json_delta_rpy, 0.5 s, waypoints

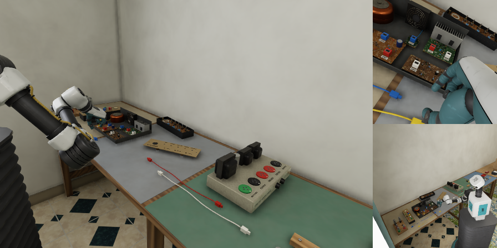R 385 -386 111, 24 13 -96, 50 -87 1, 18, tips 15 24 124, 15 70 125, 7 43 74, -10 40 66, -22 40 59. Base. Camera -693 -558 522, 90 -26 -35, -26 -96 5

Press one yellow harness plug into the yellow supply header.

{"arm": {"position": {"x": 6.4, "y": -0.9, "z": -3.1}, "rotation": {"roll": 0.1, "pitch": 0.4, "yaw": 0.0}, "thumb": {"thumb_x": 0.1, "thumb_y": 0.0, "thumb_z": 0.0}, "index": {"index_x": -0.2, "index_y": -0.3, "index_z": -0.1}, "middle": {"middle_x": -0.9, "middle_y": 0.2, "middle_z": -0.1}, "ring": {"ring_x": 0.0, "ring_y": 0.1, "ring_z": -0.7}, "little": {"little_x": 0.1, "little_y": 0.0, "little_z": 0.1}}, "base": {"forward": 85.5, "left": -17.2, "turn_left": -0.2}}
